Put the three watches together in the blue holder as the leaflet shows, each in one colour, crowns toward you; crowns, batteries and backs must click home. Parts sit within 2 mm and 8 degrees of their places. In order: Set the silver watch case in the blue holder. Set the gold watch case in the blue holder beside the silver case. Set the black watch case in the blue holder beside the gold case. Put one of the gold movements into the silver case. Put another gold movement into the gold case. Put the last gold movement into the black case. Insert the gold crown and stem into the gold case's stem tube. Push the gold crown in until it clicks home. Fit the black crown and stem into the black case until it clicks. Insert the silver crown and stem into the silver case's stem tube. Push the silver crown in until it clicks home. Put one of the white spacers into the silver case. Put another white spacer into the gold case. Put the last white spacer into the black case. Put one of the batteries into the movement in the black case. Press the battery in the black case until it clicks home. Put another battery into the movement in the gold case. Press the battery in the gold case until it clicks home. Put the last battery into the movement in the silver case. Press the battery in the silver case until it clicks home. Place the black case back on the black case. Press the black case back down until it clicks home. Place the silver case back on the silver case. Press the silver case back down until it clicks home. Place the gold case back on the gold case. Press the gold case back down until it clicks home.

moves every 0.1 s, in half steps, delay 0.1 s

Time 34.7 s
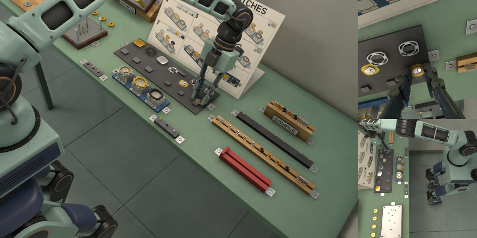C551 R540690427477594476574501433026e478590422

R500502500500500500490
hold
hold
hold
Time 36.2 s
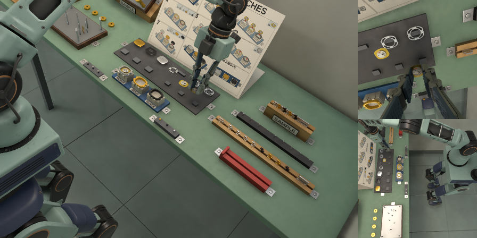C551 R533678428481596481574501433020e468575422

R405480515514500489500e405418490
R401490516514500489500
R402494515511500489500
R402502515514500489500
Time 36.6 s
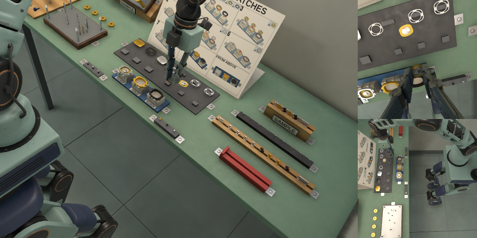C551 R513673432491599492574501433020e447556419

R408510515514500489500
R429518511511500492500
R452520508507500493500
R476518504504500496500
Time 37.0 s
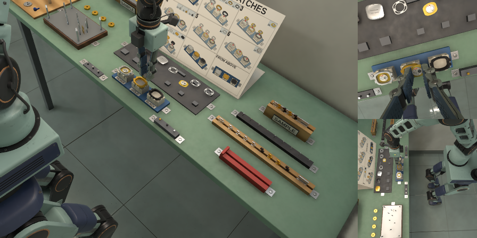C551 R494675435500600502575501433020e434545411

R489512503504500499500
R499506501503500500500
hold
hold
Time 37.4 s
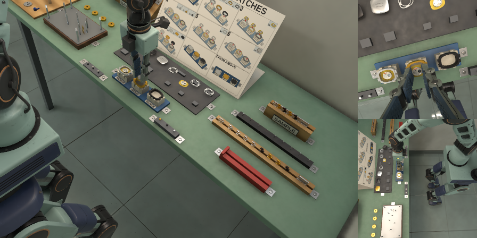C551 R490678436503600505575502433020e433544410

hold
R500512500
R497520500
R497518500
